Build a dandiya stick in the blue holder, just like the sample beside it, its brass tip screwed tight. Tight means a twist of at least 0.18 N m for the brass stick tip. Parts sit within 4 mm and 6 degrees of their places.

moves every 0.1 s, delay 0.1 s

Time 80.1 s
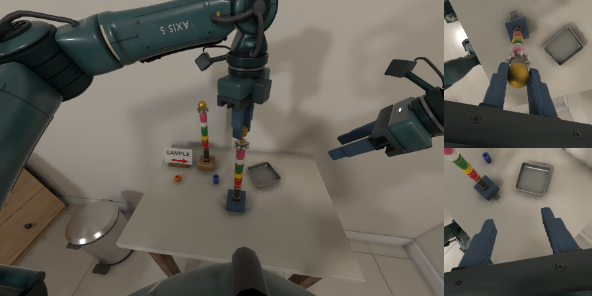C540 R563559321456580540567500574057e631552251 L511556329500600500560500580025e438515315

L502506500
L502507500
L501506500
L501504499
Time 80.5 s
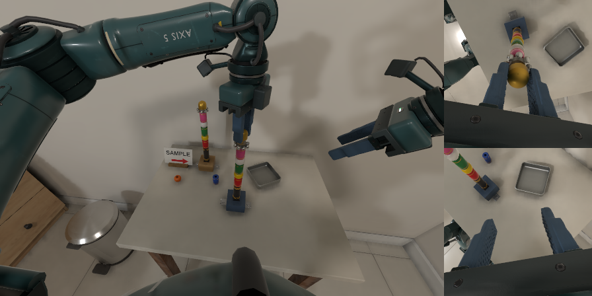C540 R563559321456580540567500574057e631552251 L511559329500600500560500580025e438516316

hold
L500500500
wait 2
L499501500
L499502500500504500500
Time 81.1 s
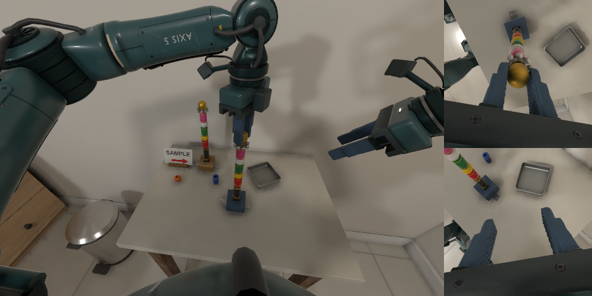C540 R563559321456580540567500574057e631552251 L511559328500600500560500580025e438516316

L500501501500524500500
L500500501501547500500
L500501500501557500500
L500501500501559500500
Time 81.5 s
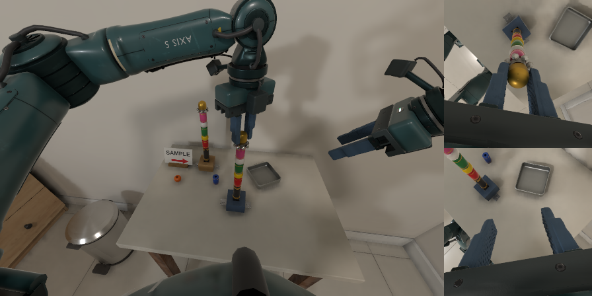C540 R563559321456580540567500574057e631552251 L511560329500600500594500534025e438519317

L501500500501559500500
L501499500501559500500e501500500
L501499500501559499500e499493498
L500499500501559499500
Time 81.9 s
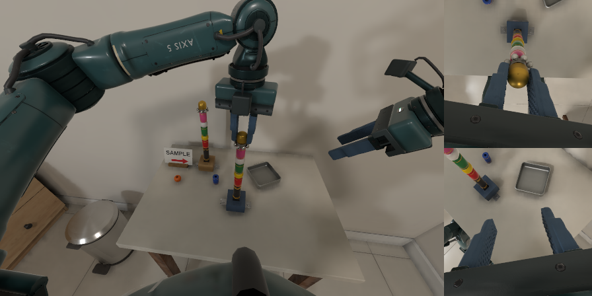C540 R563559321456580540567500574057e631552251 L511560329500600500586500449025e439519317

L500499500501559499500
L501500500501559500500e500503501
L501500499501559500500e500495499
L500500499501560499500
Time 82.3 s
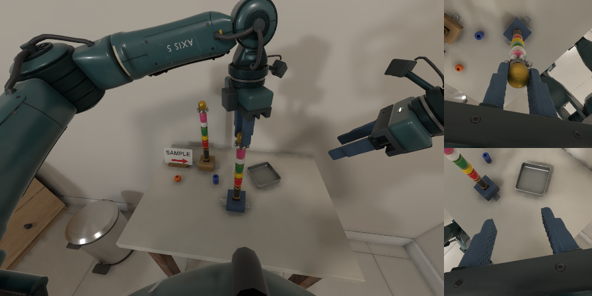C540 R563559321456580540567500574057e631552251 L512560328500600500514500401025e439520317

L499500500501559499500
L500500500501559500500e500497499
L501500500502559500500e499493498
L500499500502560499500
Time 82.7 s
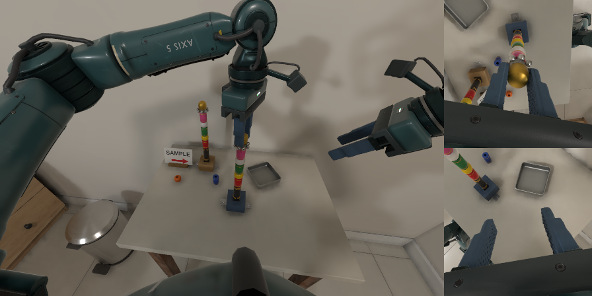C540 R563559321456580540567500574057e631552251 L511560328500600499432499426025e439520317

L499499501501560499500
L500500501501559499500e499497499
L500500500502559499500
L500499500502559499500e499500500
